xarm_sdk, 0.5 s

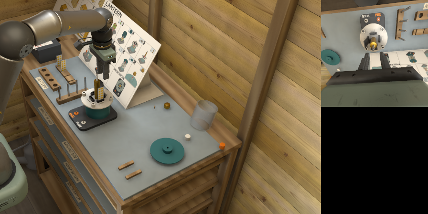R 513 70 204, 2 0 -100, 1 100 0, 31. Camera -62 -975 1100, 48 58 -66, 81 -58 8
arm.set_servo_cartesian([512.8, 69.8, 203.8, -179.8, 0.9, 179.7])
arm.set_gripper_position(239)

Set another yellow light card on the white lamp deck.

arm.set_servo_cartesian([506.6, 133.3, 253.2, -180.1, 0.4, 161.0])
arm.set_gripper_position(262)
